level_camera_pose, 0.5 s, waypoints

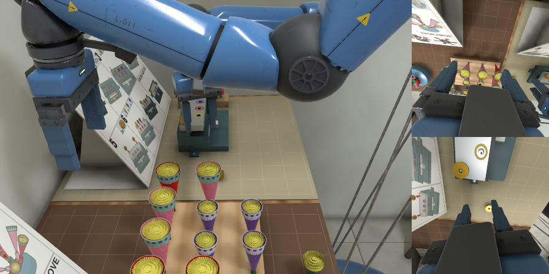R -38 448 743, 0 100 0, 97 0 26, 45. L -196 303 470, 0 100 0, 12 0 99, 94. Base. Camera 1343, -3 55 84, 100 5 0
R491612436500600500597500526045 L451576367500600500512500599094 B500500500

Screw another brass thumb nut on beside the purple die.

R498623424500600500536500593045
